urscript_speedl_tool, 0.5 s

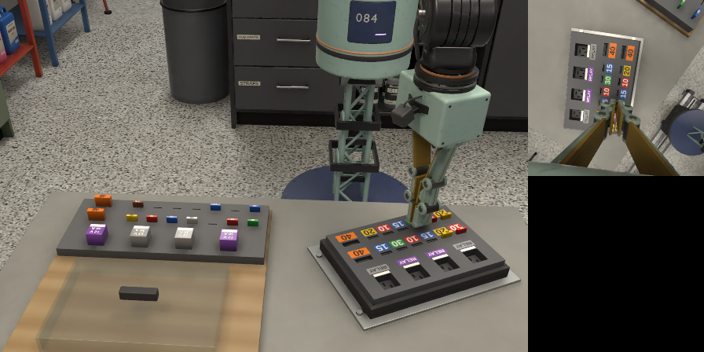R 264 592 791, 0 100 0, -36 0 93, 4. Base. Camera 659, 0 55 84, 100 0 0

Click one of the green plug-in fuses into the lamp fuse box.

speedl(in_tool([0.000, 0.000, 0.028, 0.00, 0.00, 0.00]), a=5)
rq_move(255)
set_base([0.000, 0.000, 0.000])
